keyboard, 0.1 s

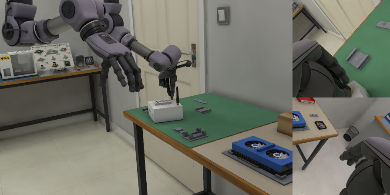R -81 172 784, 0 100 0, 85 0 -53, 96, tips 15 -12 123, 26 105 124, 5 106 125, -16 106 122, -40 102 103. L 98 374 1432, 2 100 0, 14 -1 -99, 9, tips 14 -33 125, 21 -57 126, 5 -57 126, -11 -40 66, -27 -38 60. Base. Camera 475, -2 26 96, 100 7 0

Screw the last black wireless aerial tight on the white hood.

L> q7 x9 index 0 1 -1 middle 0 1 -1
